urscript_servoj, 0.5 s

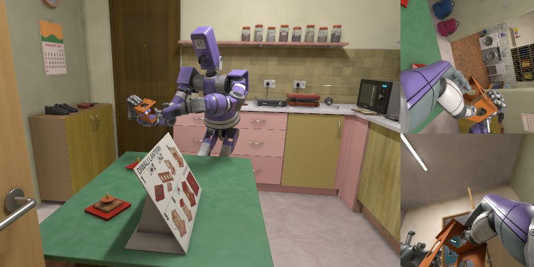R joints 56 12 12 80 120 -55 -51, 622 -172 1090, 41 91 0, 45 -20 87, 0, tips 15 39 124, 21 50 125, 5 50 125, -13 48 121. L joints 102 22 -67 48 138 -61 39, 648 -15 1080, -40 -91 5, -78 37 51, 33, tips 15 -23 124, 21 -71 125, 4 -71 125, -12 -71 122. Torso joints 413. Base. Camera 1746 811 1303, -85 -46 -25, -48 88 2
servoj([0.9693, 0.2051, 0.2102, 1.4049, 2.0858, -0.9515, -0.8942]) # right
rq_move(255) # right
set_thumb([0.015, 0.039, 0.124]) # right
set_index([0.021, 0.050, 0.125]) # right
set_middle([0.005, 0.050, 0.125]) # right
set_ring([-0.013, 0.048, 0.121]) # right
servoj([1.7831, 0.3900, -1.1614, 0.8347, 2.4154, -1.0706, 0.6800]) # left
rq_move(167) # left
set_thumb([0.015, -0.023, 0.124]) # left
set_index([0.021, -0.071, 0.125]) # left
set_middle([0.004, -0.071, 0.125]) # left
set_ring([-0.012, -0.071, 0.122]) # left
set_torso([0.413])
set_base([0.000, 0.000, 0.0000])

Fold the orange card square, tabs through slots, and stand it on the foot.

servoj([0.9708, 0.2058, 0.2114, 1.4003, 2.0872, -0.9537, -0.8957]) # right
set_thumb([0.018, 0.065, 0.112]) # right
set_index([0.019, 0.028, 0.113]) # right
set_middle([0.005, 0.048, 0.125]) # right
set_ring([-0.012, 0.044, 0.120]) # right
servoj([1.7842, 0.3858, -1.1620, 0.8287, 2.4150, -1.0720, 0.6789]) # left
set_base([0.025, -0.090, 0.0784])
